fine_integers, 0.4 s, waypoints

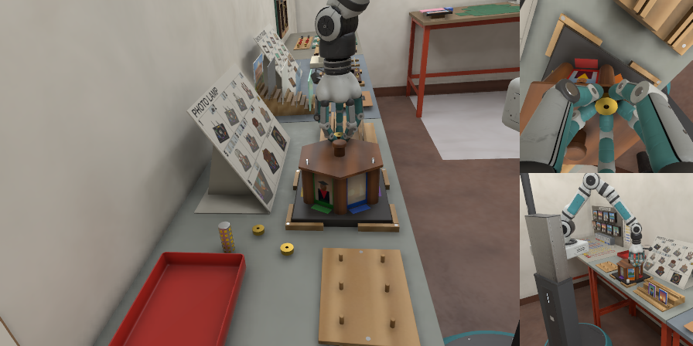R 341 -389 137, 0 1 -100, -76 65 1, 24, tips 0 -20 148, 18 -6 148, 12 16 148, -12 17 147, -19 -6 147. Base. Camera 617 399 502, -8 -87 -48, -98 16 -12
34104,-38889,13656,-13112,28514,120,2442,0,-1988,14756,1778,-604,14751,1232,1608,14759,-1197,1664,14725,-1888,-595,14713,0,0,0

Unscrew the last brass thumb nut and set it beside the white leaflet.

34134,-38845,13626,-13561,28310,78,665,0,-738,14120,256,-64,13836,165,289,13827,-273,261,13836,-314,-147,13844,-4,-14,1
